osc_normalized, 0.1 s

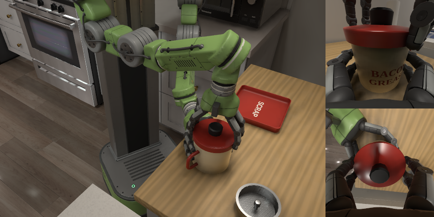R 579 -20 112, 0 0 -100, 80 60 0, 106, tips 20 -61 147, 18 61 147, -18 61 148, -18 -62 147. L 574 -19 48, 97 -22 -5, -23 -97 0, 102, tips 18 60 147, 18 -58 147, -18 -58 147, -18 60 147. Base. Camera 1003 -410 662, -68 36 -64, 47 88 0

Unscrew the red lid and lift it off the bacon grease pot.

[0.001, 0.002, 0.002, 0.001, 0.002, 0.318, -0.46, 0.000, 0.000, 0.000, 0.000, 0.000, 0.000, 0.000, 0.000, 0.000, 0.000, 0.000, 0.000, -0.001, -0.002, 0.000, 0.000, 0.000, 0.000, -0.38, 0.000, 0.000, 0.000, 0.000, 0.000, 0.000, 0.000, 0.000, 0.000, 0.000, 0.000, 0.000, 0.000, 0.000, 0.000]
